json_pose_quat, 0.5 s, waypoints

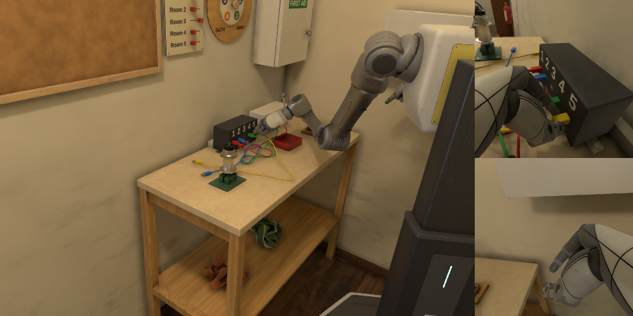R 545 41 1083, 37 53 -77, 82 -57 0, 9, tips 16 32 134, 17 69 136, 6 47 80, -11 43 72. L 566 593 879, 37 52 -77, 81 -58 -1, 3, tips 16 -37 133, 17 -63 134, 7 -48 68, -11 -46 60. Base. Camera -1052 564 1511, 90 7 -43, 10 -99 5
{"right": {"position": [0.545, 0.041, 1.083], "rotation": [0.159, -0.834, -0.433, -0.303], "gripper": 0.009, "thumb": [0.016, 0.032, 0.134], "index": [0.017, 0.069, 0.136], "middle": [0.006, 0.047, 0.080], "ring": [-0.011, 0.043, 0.072]}, "left": {"position": [0.566, 0.593, 0.879], "rotation": [0.158, -0.837, -0.430, -0.301], "gripper": 0.003, "thumb": [0.016, -0.037, 0.133], "index": [0.017, -0.063, 0.134], "middle": [0.007, -0.048, 0.068], "ring": [-0.011, -0.046, 0.060]}, "base": [0.000, 0.000, 0.000]}

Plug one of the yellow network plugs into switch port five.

{"right": {"position": [0.544, 0.040, 1.083], "rotation": [0.160, -0.834, -0.433, -0.303], "index": [0.016, 0.068, 0.135], "middle": [0.006, 0.047, 0.081], "ring": [-0.011, 0.043, 0.071]}, "left": {"position": [0.565, 0.591, 0.879], "rotation": [0.158, -0.837, -0.430, -0.300], "gripper": 0.005, "thumb": [0.016, -0.035, 0.133], "index": [0.018, -0.065, 0.134]}}
